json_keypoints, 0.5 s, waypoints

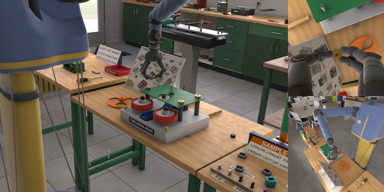R 648 -19 923, 1 1 -100, -95 31 0, 16, tips 0 -20 157, 15 19 159, -15 18 159. Base. Camera -515 -1518 1548, 55 75 -36, 81 -58 3
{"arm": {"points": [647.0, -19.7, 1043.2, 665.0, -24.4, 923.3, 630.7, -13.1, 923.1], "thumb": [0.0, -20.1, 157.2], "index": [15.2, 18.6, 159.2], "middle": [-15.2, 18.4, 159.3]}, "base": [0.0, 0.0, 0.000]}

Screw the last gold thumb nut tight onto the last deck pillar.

{"arm": {"points": [647.7, -74.0, 1068.4, 657.7, -69.7, 948.5, 637.6, -76.0, 948.4], "thumb": [0.0, -8.8, 151.8], "index": [15.2, 8.6, 154.2], "middle": [-15.2, 8.4, 154.3]}, "base": [0.1, -0.1, 0.000]}
